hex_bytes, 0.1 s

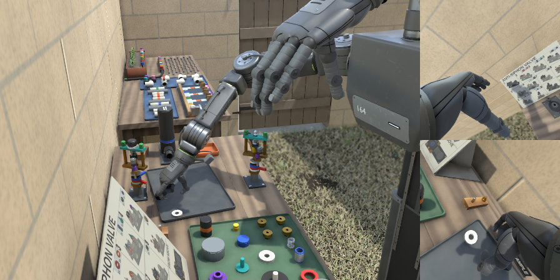R -126 623 985, 1 100 1, -84 1 -54, 28, tips 13 12 91, 13 67 91, 5 37 62, -8 34 56, -18 33 50. L 97 132 415, 0 100 0, 96 0 29, 81, tips 13 10 103, 18 -89 104, 3 -90 105, -11 -90 102, -24 -88 86. Base. Camera 1522, -1 40 91, 100 3 0

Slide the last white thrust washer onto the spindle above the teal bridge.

800800800800800800A79800800800800800800800800800800800800800800800800800800800800800000800800800800800800800800800800800800800800800800800800
